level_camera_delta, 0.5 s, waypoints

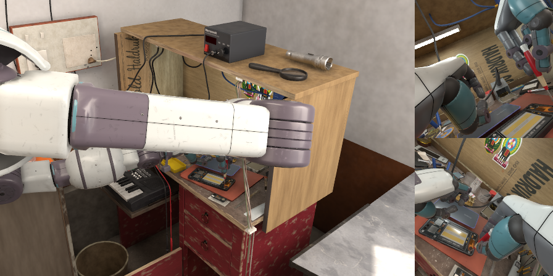R 83 731 1166, -1 100 7, 53 -6 85, 0, tips 22 44 153, 25 70 155, 9 56 79. L 42 763 1287, 70 66 27, -54 74 -39, 0, tips 24 -45 133, 27 -72 135, 9 -54 93. Base. Camera 1592, 1 47 88, 100 -3 0

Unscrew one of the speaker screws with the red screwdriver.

R498498499500621498500t502513496i502486495m500500500 L500499501500500500500t500500500i500500500m500500500 B500500500
